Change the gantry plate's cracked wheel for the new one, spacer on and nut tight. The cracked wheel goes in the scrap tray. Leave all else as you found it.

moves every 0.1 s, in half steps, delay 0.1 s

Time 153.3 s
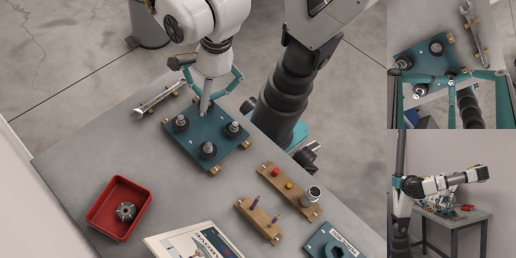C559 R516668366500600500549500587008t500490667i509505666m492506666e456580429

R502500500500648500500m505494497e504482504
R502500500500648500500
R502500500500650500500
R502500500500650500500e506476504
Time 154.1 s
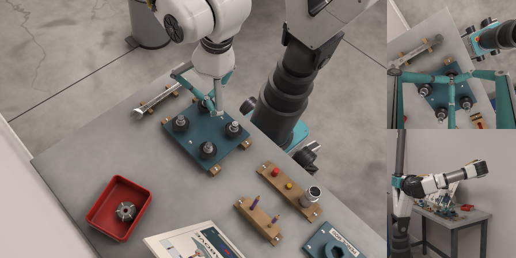C559 R516668366500600500589500455009t500489667i510505666m491506666e458573429

R502500500500480500500t500499500i501500500m499500500
R502500500500418500500t500498500i501501500m498500500
R502500500500376500500t500498500i502501500m497501500e494522504
R504498500500358500500t500497500i503502500m497502500
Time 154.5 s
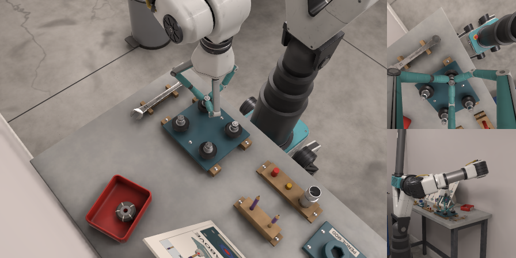C559 R516668367500600500599500484014t500487667i512506666m489507666e457575429

R504496498500352500500
R504496498500350500500t500498500i501501500
R502498500500350500500m499500501e494520506
R502498500500350500500i500500501
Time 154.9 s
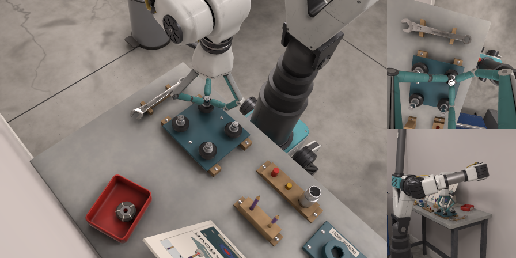C559 R516668366500600500573500569019t500484667i514508667m486508667e456578430

R502498500500350502500
R504498500500350502500
R504500500500350500500
R504498498500350500500e494520506
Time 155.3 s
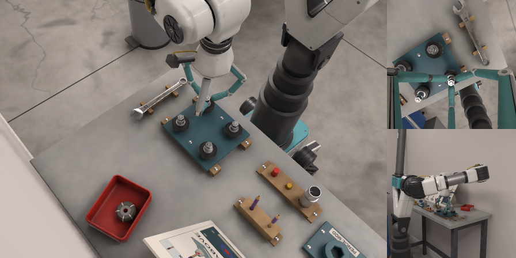C559 R516668366500600500509500600019t500484667i514508667m486508667e456581429

R502498500500350500500
R502498498500350500500
R502498500500352500500e498516504
R502498500500352500500
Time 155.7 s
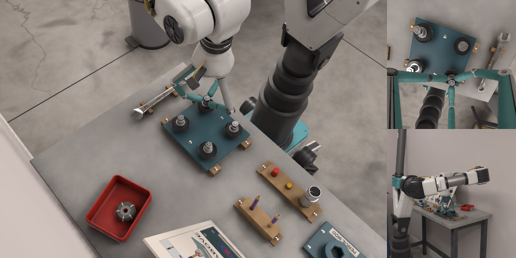C559 R516668366500600500433500575019t500484667i514508667m486508667e455584429

R502498500500352500500
R504498500500350500500
R504500498500350500500e496518504
R502498498500350500500
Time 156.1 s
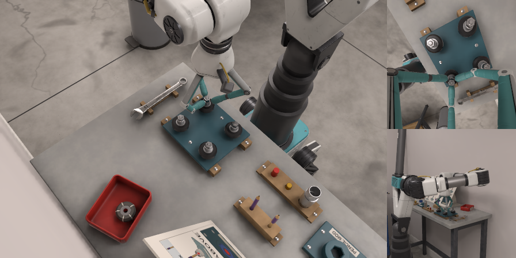C559 R516668366500600500400500503019t500484667i514508667m486508667e455587429

R502498500500350500500
R502498500500350500500e498510506
R502498500500350500500
R504498500500350500500
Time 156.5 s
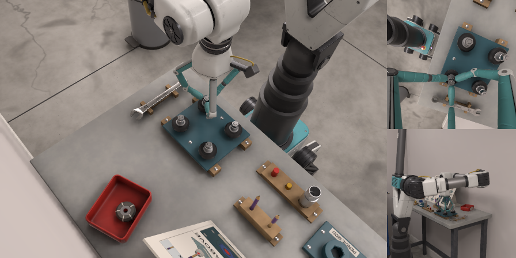C559 R516668366500600500438500422019t500484667i514508667m486508667e454589429

R504498500500350500500
R502498500500358500500e498514504
R502498500500396500500
hold
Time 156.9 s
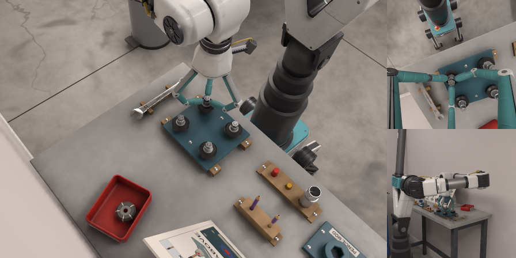C559 R516668367500600500500500400019t500484667i514508667m486508667e454591429

hold
Rt500503500i498499500m502499500
R504498498500498502500t500505500i496498500m504498500
Rt500505500i496498500m504498500
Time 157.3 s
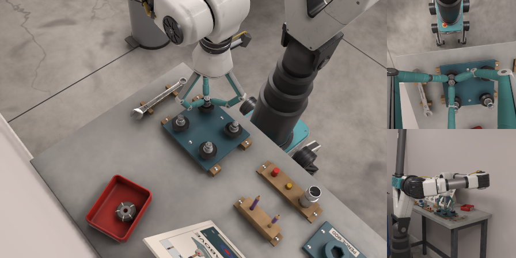C559 R516668367500600500510500400015t500487667i512507667m488507667e454591429

Rt500505500i496498500m504497500
R502498500500500500500t500500499i496498500m504497500
Rt500502498i498499498m502499498
R502500500t500505497i495497496m505497496
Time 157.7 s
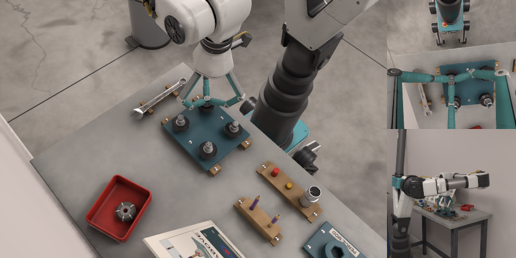C559 R516668366500600500510500400011t500488667i510506668m490506668e454591429

Rt500507496i492496494m507496494
hold
Rm507496496
Ri492495496
hold
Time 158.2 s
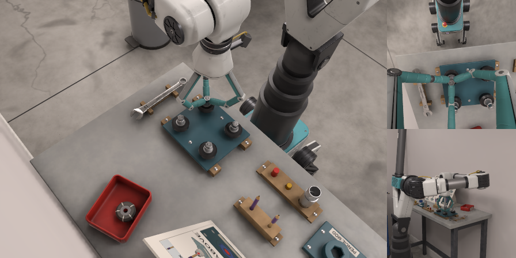C559 R516668366500600500510500400010t500489667i510506667m490506667e454591429

hold
R502498500500546500500
R502498500500590500500
R502498500500628500500e499488508
R502498500500640500500
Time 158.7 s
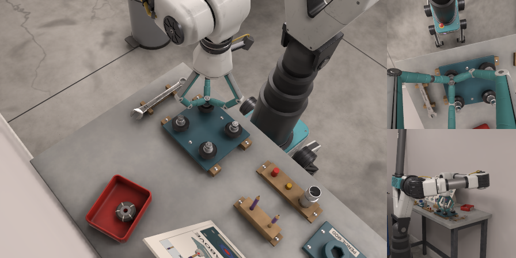C559 R516668366500600500474500404010t500489667i511505667m491506667e454590429

R502498498500646500500
R504498500500648500500
R504498498500648500500e500488504
R504498500500648500500
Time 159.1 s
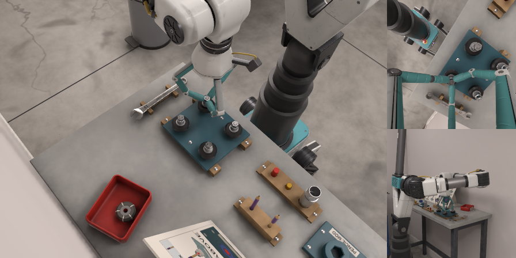C559 R516668366500600500412500452010t500489667i511505667m491506667e455588429

R502498500500648500500t500505498i491497495
R502498500500648500500e502486506
R502498498500648500500
R502498498500648500500
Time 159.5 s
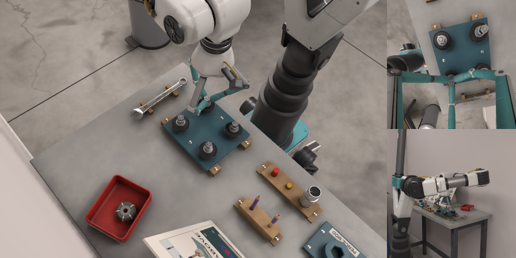C559 R516668367500600500405500531010t500489667i510505667m491506667e455586429

R502498498500648500500e502486504
R502498500500648500500
R504498500500648500500
R504498500500648500500e502482506
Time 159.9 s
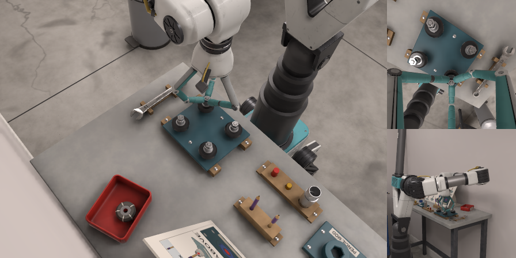C559 R516668366500600500457500590010t500489667i510506667m490506667e455583429

R504498498500648500500
R502498498500646500500
R502498498500646500500
R502498500500648500500e504480506
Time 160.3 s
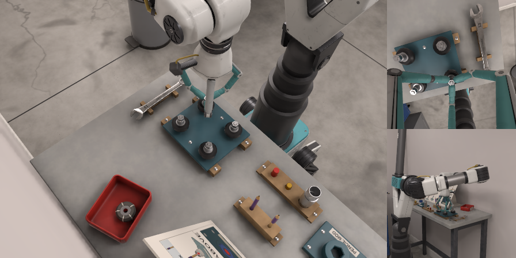C559 R516668366500600500526500597010t500489667i510506667m490507667e456580430

R502498500500648500500
R502498500500642500500t500504498i494497496m505496496
R502498500500604500500t500501499i497500499m502498499
Rt500500499i499501500m499499500
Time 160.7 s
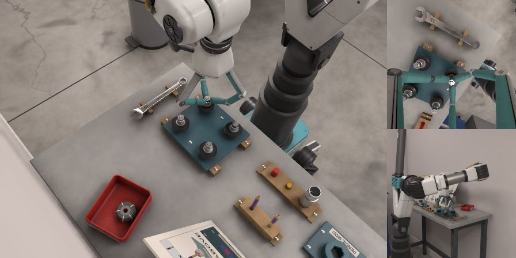C559 R516668367500600500590500544011t500489667i511505667m491508667e457577430

Rt500499499i501502500m498499500
Rt500498500m497499500
Rt500498500i502502500m498500500
Rt500497500i502502500m498501500
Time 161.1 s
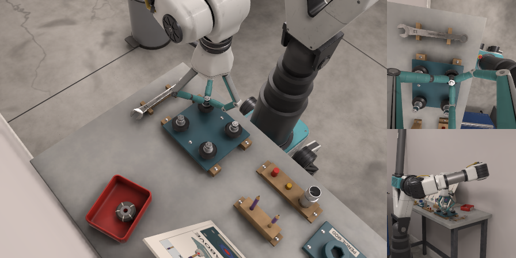C559 R516668366500600500594500534014t500487667i512507667m488508667e457577430

Ri502501500
hold
Rm499500500
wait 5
Rt500499501
hold
R502490500500496502500
R498474502498488502500
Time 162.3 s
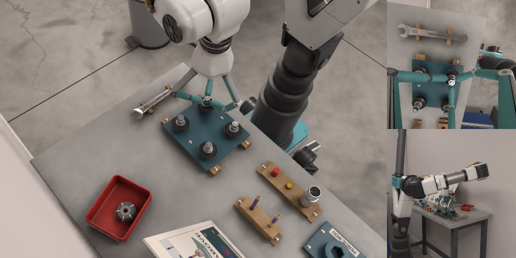C559 R516667367500600500594500535020t500483668i514508667m486508668e457577430

R490462505496468504500t500498500i503501500m498501500
R477462510489440507500
R465470515487416513500i502501500m498501500e487494569
R454482521485400517500
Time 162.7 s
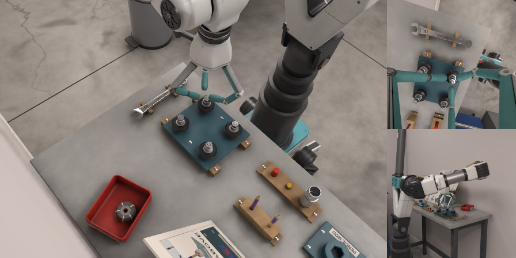C559 R512663367498600495581505558024t500481668i516509667m484510668e456575436

R448490522486396521500
R446496522488394525500
R444498522494394524500e490518585
R442500520507392519500e495514566
